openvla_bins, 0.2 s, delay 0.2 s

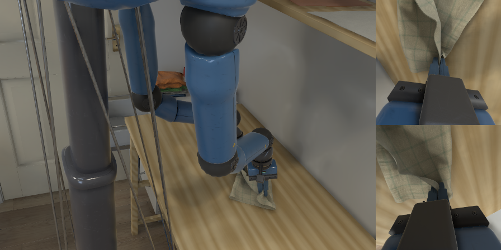R 264 235 1284, 13 85 51, 99 -10 -10, 7. L 204 161 1411, 24 83 50, -97 19 15, 6. Base. Camera 1665, 7 -85 -52

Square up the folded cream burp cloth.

120 125 129 131 135 130 21 132 124 133 127 134 132 13 128 128 128
